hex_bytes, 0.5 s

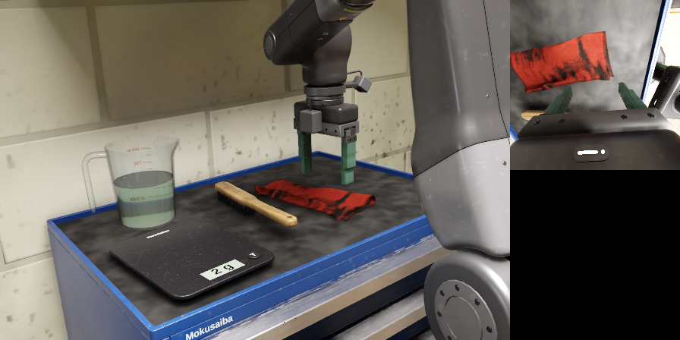R 110 263 855, 0 100 0, 62 0 -78, 88. Camera 343, -2 28 96, 100 6 0

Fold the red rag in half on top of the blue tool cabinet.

60C3D37078007F6801000
